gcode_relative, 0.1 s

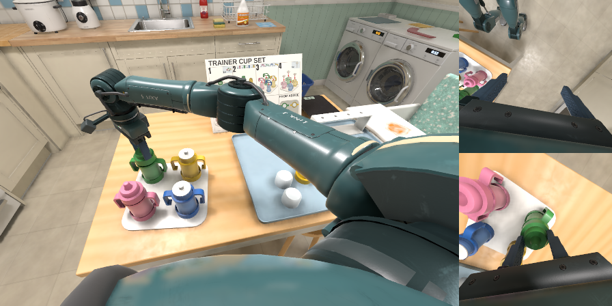R 584 -29 131, 0 0 -100, 95 30 0, 45. L 262 361 372, 0 0 -100, 0 100 0, 110. Base. Head -32 45. Camera 98 -43 531, 60 -37 -71, -53 -85 0

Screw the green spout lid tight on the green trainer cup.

T1 G91 G1 X0.0 Y-0.1 Z-1.5 A0.0 B0.0 C-7.9 S35.8
